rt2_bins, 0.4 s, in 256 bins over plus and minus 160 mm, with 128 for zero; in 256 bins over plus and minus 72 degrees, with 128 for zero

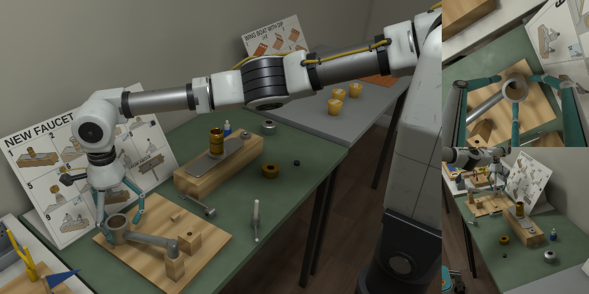R 587 197 55, 0 0 -100, 55 -84 0, 73, tips 0 -43 200, 37 21 200, -37 22 199. Base. Camera -18 521 718, 53 -64 -56, -77 -64 0

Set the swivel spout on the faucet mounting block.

0 128 128 128 128 128 128 155 128 131 128 126 126 128 129 127 128 128 128 128
